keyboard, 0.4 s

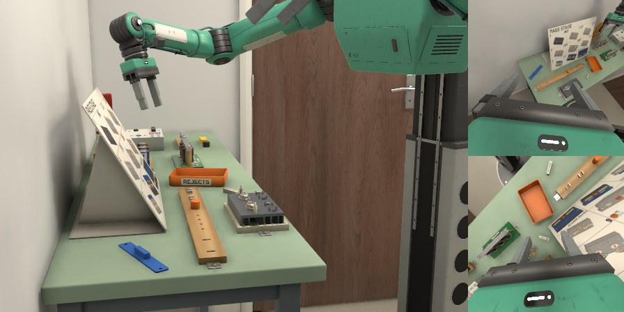R -226 171 1494, 28 95 -12, -37 0 -93, 62. L 58 -34 890, -68 65 34, 45 0 90, 110. Base. Camera 388, 0 21 98, 100 1 0

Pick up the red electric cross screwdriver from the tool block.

R> a62 r28 w69 i2 q14 j7
